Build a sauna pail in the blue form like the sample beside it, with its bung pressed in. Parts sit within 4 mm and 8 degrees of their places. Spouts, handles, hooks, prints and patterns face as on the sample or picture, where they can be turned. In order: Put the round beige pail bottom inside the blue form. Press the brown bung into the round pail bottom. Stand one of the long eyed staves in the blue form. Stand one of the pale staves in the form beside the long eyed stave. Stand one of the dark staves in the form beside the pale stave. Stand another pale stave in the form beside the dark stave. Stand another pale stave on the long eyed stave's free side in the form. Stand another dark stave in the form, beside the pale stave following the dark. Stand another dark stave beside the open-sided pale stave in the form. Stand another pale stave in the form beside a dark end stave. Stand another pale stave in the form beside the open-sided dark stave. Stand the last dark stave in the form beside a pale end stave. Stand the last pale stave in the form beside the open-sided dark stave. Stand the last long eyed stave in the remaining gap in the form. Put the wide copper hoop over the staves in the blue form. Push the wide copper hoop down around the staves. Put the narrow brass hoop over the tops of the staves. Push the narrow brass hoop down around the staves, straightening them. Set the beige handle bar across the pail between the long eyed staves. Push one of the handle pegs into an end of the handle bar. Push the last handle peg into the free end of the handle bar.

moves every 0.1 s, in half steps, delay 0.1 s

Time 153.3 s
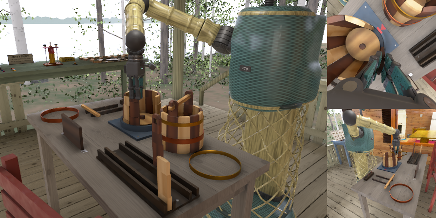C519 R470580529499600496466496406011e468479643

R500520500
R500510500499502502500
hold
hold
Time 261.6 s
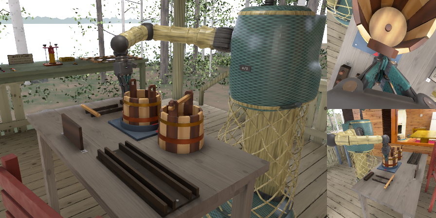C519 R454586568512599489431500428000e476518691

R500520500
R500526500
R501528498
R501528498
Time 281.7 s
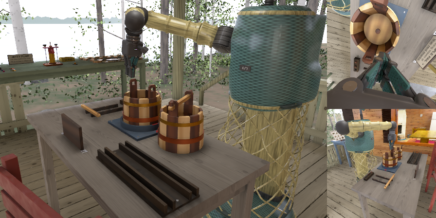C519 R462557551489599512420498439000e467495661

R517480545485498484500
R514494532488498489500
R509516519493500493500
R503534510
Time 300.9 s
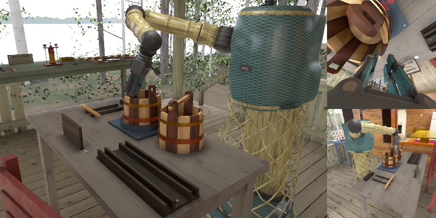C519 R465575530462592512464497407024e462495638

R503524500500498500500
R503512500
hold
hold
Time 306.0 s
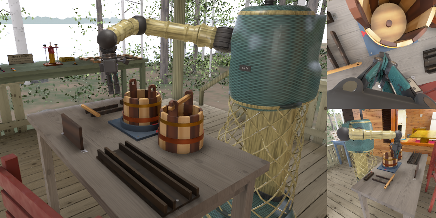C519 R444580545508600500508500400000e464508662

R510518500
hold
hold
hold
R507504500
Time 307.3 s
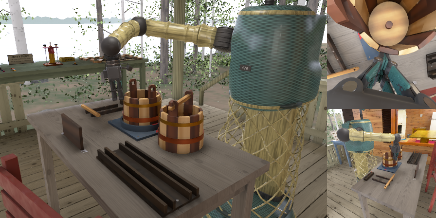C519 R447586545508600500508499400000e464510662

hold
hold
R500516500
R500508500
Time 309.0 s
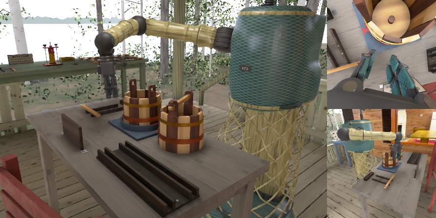C519 R438582547508600501506500400040e464509663

R448520558500526503500
R442526569500532503500
R437528573500534503500e516520549
R435532576502534504500e516522546
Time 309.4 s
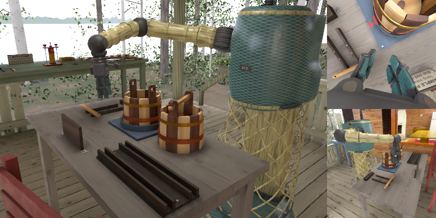C519 R426586560507600499486500401040e467512672

R435532579502536504500e517516545
R434530578502536504500e516512539
R435530576502536504500e516516536
R435530576502534504500e512518528
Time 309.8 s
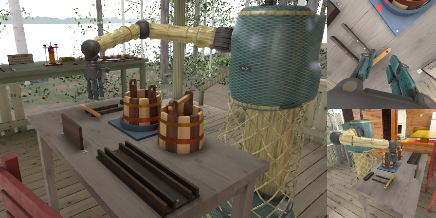C519 R413592575505600498464500407040e470515679

R436530577502534504500
R435530576502536504500
R437528573502534504500
R443526568502530504500
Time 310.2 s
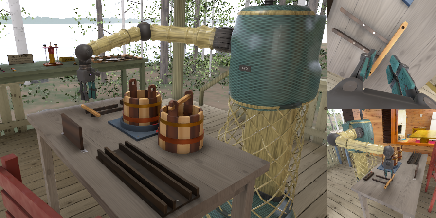C519 R397600594502600499438500422040e472518685

R449522560502528504500
R460518548502522501500e502510504
R470514538502518501500e500514503
R478510526502512501500e502510504
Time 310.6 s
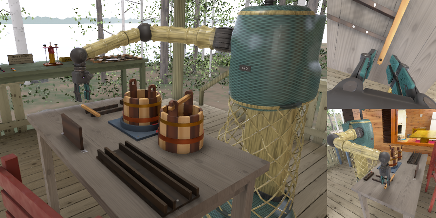C519 R387605606501600499424500434040e473520686

R487504515500508503500
R495500506
R500498500502502501500
hold
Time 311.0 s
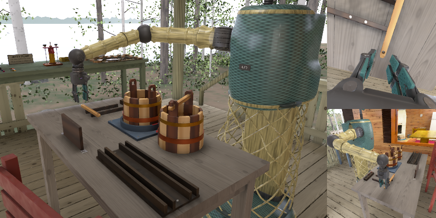C519 R384606610500600499421500439040e473521686

hold
hold
R504498498
R505498496
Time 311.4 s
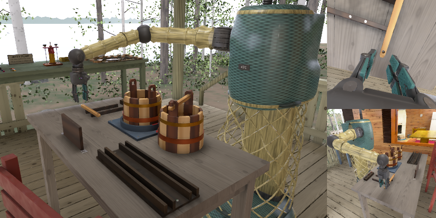C519 R384606609500600500421500439040e473520686

hold
hold
hold
hold
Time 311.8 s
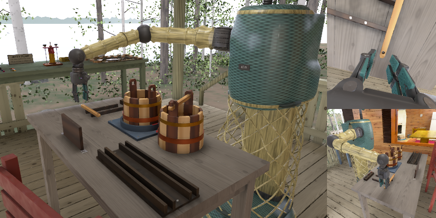C519 R384606609500600500421500439040e473520686

R503512500500500500490
R501526498
R501540498
R501544498
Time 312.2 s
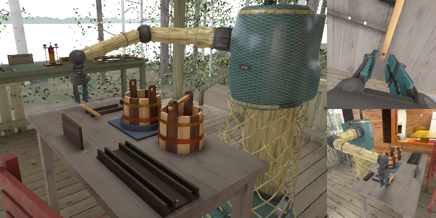C519 R384609608500600500421500439030e472521685

R502536501
R500524500
R500512500
R501502498
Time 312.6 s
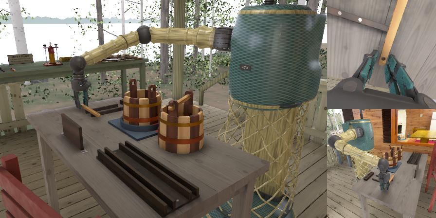C519 R384617609500600500421500439030e471523683

hold
hold
hold
hold
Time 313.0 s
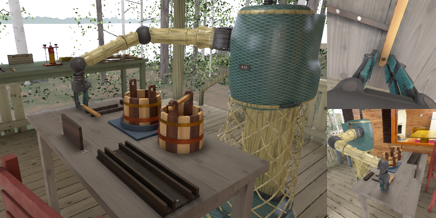C519 R384617609500600500421500439030e472523684

R501496498
hold
hold
hold
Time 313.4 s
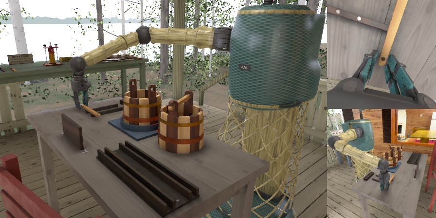C519 R384616609500600500421500439030e472523684

R501500498500498500470
hold
R501500498500500500500
hold
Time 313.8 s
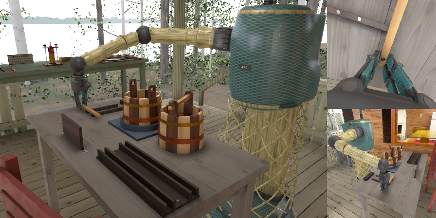C519 R384616608500600500421500438015e471523683

R502496501
R502484501
R502470501
R508450503
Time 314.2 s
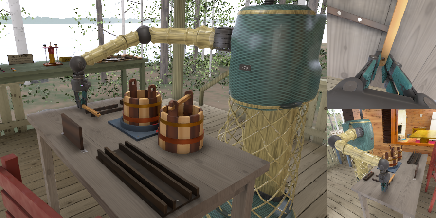C519 R384614608500600500421500438015e472522684

R518434506
R540424509
R564424514e537498561
R576426518
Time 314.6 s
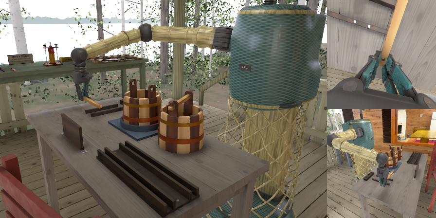C519 R388603610499600500421499439015e475519690

R577426519
R579422518
R577426519
R576428518
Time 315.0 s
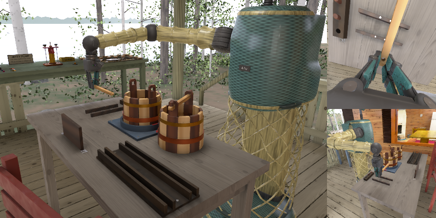C519 R406585615499600500421499438015e487520707

R572434513
R564452497
R553470482
R538484471
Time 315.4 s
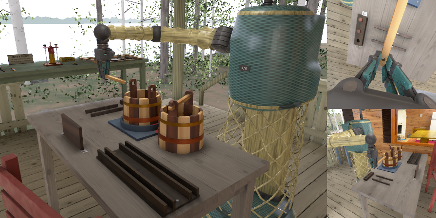C519 R419574617499600499421499439015e492522713

R527494473
R515500483
hold
hold
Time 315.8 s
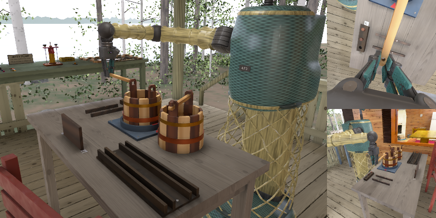C519 R425572612500600500421500438015e491521712

R499502502
hold
hold
hold
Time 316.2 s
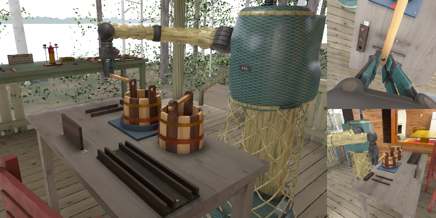C519 R425572612500600500421500439015e491521712

R502498497
hold
hold
hold
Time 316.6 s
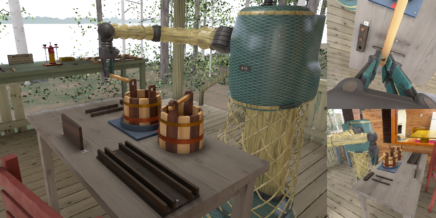C519 R425572612500600500421500439015e491521712

hold
R506502495
R511504488
R512502487
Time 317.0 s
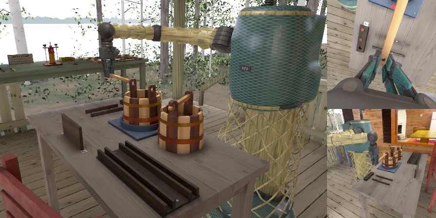C519 R426573611500600500421500439015e491521712

R512500484
R519498477
R525498469
R531498461
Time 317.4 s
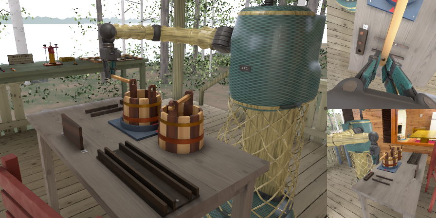C519 R428573608500600500421500439015e490521711

R536498454
R539498449
R539498449
R541498451
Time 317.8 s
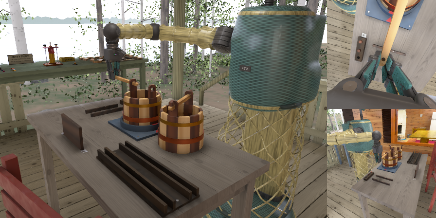C519 R436573597500600500421500439015e486518706

R541498451e482494477
R539498449
R537500453
R532498459
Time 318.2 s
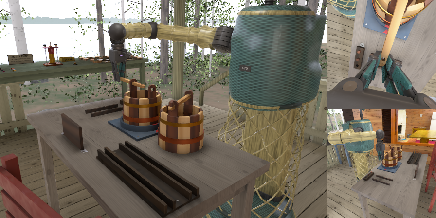C519 R445573587500600500421500439015e482516700

R527498466
R520498475
R515500483
R509500491
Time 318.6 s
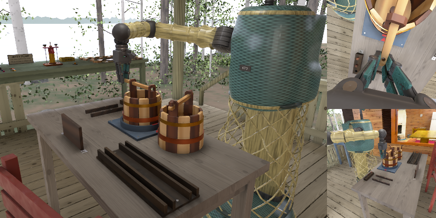C519 R450573580500600500421500439015e480514697

hold
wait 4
R500498500
hold
hold
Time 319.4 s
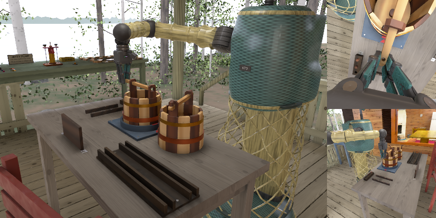C519 R450573580500600500421500439015e480514696

hold
R507498493
R513500485
R520500475
R525498469
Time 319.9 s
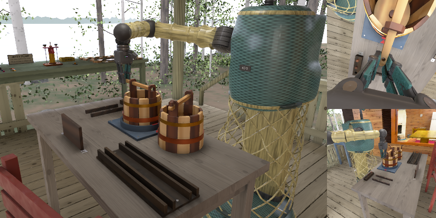C519 R452573578500600500421500439015e478513694

R526498467
R522498469
R516500477e490502483
R511500488
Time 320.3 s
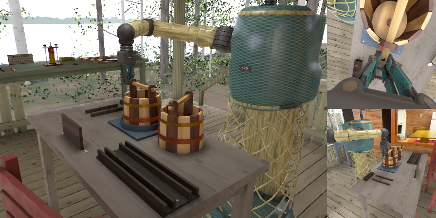C519 R456573572500600500421500439015e476511691

R505500496
R501500498
R501500498
hold
R501500498500500500519
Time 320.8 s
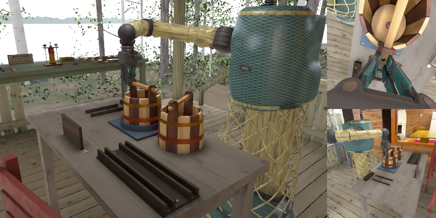C519 R458573570500600500421500439015e476512689

hold
hold
R502498501
R502496501
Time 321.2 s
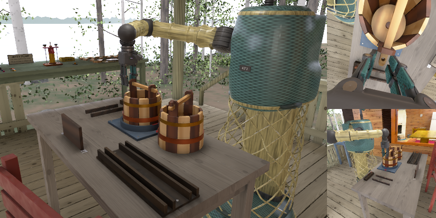C519 R458573570500600500421500439034e475512689

R498484503
R495470506
R494454508
R493446510
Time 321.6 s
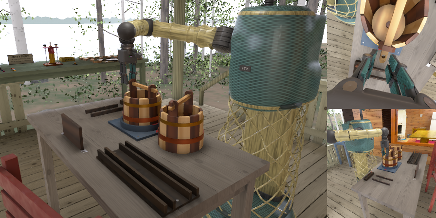C519 R457569571500600500421500439034e476510691

R496448509
R498456513
R495474531
R492492551
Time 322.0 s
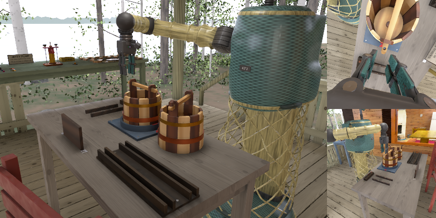C519 R456559574500600499421500438034e478509694

R488520571
R488544578
R488562578
R488570578
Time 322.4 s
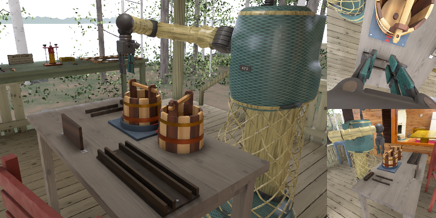C519 R453565589500600499421500438034e487517707

R488574578
R488572578
R489570576
R489570573
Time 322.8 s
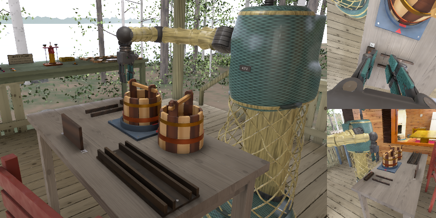C519 R450581606501600499421500438034e498526719

R489566569
R490558562
R493550554502500501500e535510530
R493544547e531506525
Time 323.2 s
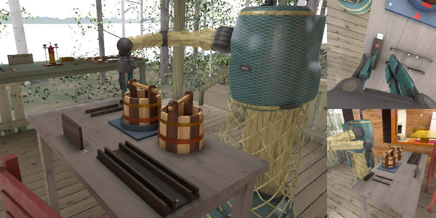C519 R448595621501600499421500438034e507531727

R496534536e523510516
R496526529
R497518520
R499514514
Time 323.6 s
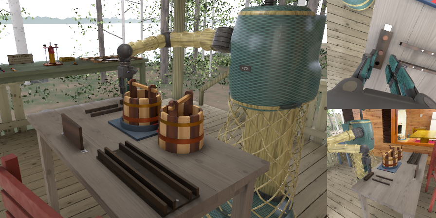C519 R446602629500600500421500438034e511533730

hold
R500500500
hold
hold
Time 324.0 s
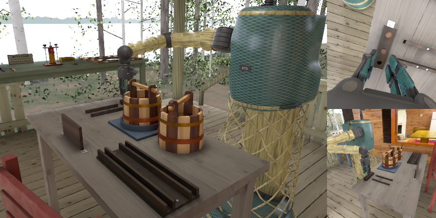C519 R446603630500600500421500438034e512533730

R501510498500500500493
R501522498
R501530498
R502532497
